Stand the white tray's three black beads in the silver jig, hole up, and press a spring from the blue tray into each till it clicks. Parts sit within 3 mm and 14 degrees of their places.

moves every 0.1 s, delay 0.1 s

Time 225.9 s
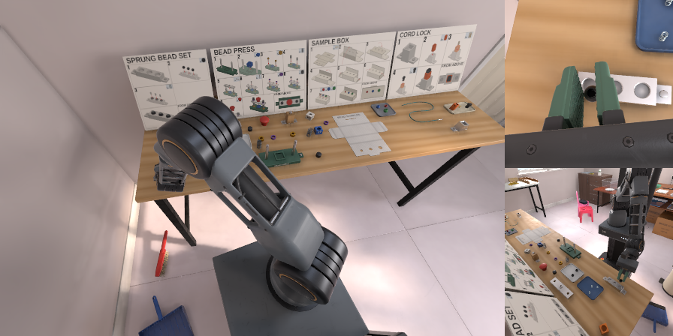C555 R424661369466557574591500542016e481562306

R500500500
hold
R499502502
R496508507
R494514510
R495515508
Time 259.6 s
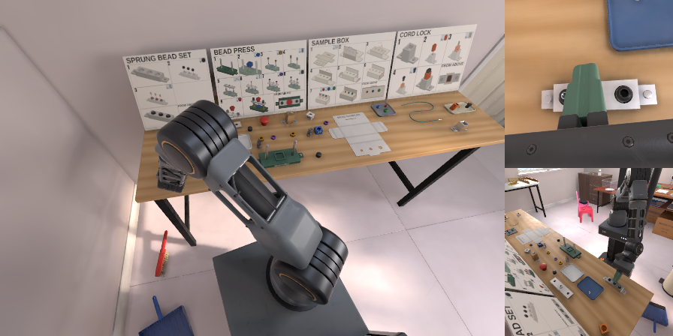C555 R430665374479558579597500526000e479565309

R501503500
R500504500
R499503500
R500502500
hold
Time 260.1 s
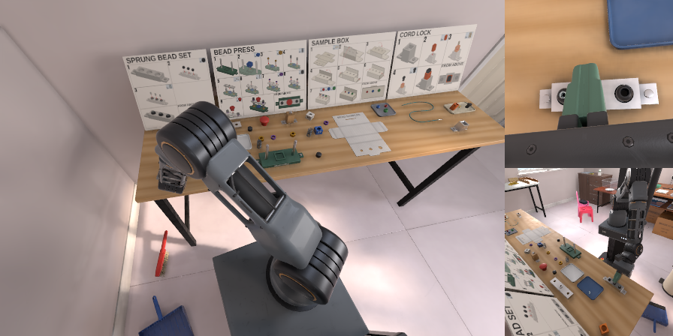C555 R430666374479558579597500526000e479566309

hold
R500501500
hold
R500499500
R500492500
R501486505500500500524
R502485515
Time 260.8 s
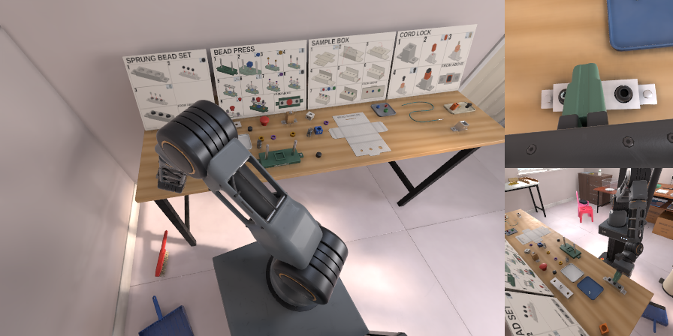C555 R430664374479557579597500526000e479565309

R504489526501500501500
R507494534
R510499539
R512503542500500499500
R513506540
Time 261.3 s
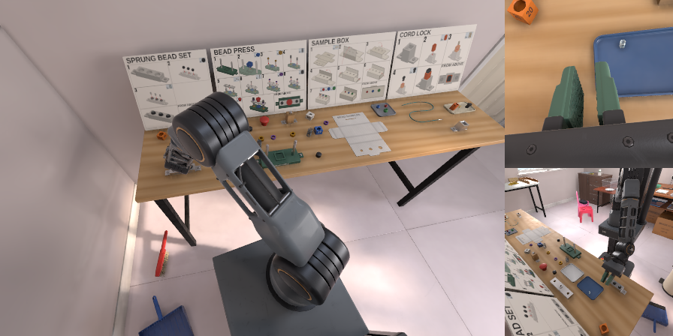C555 R434661394479557579597500526024e484567317

R512508535
R510510529
R507512522499500500500
R504513514
R502513506
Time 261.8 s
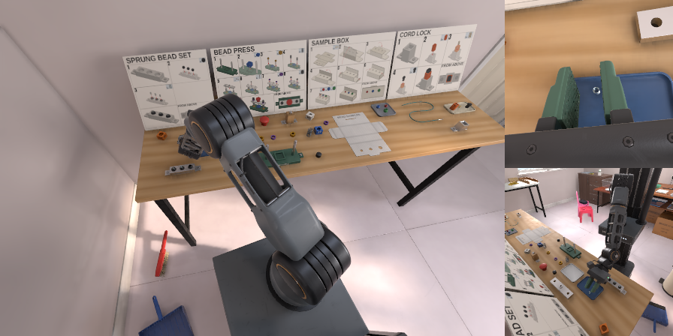C555 R439666408479558579597500526024e486573325

R500512501
R500508500
R500503500
R500501500
hold
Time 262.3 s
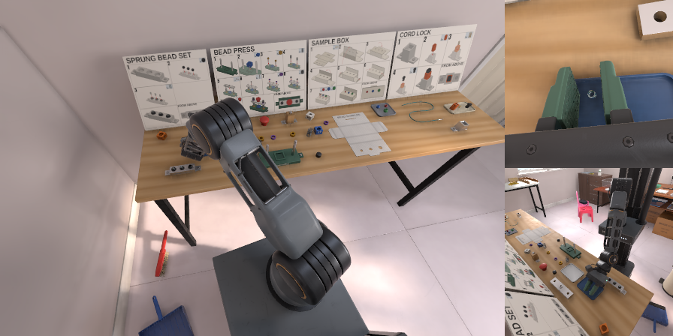C555 R439670408479558579597500526024e485577327

hold
hold
R500500500500500500493
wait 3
R500500500500500500493
R500500500500500500493
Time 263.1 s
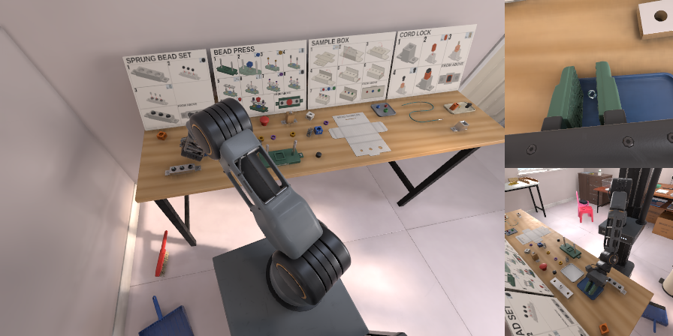C555 R439670408479558579597500526014e485577327

R500500500500500500495
R500500500500500500497
R500500500500500500497
hold
hold
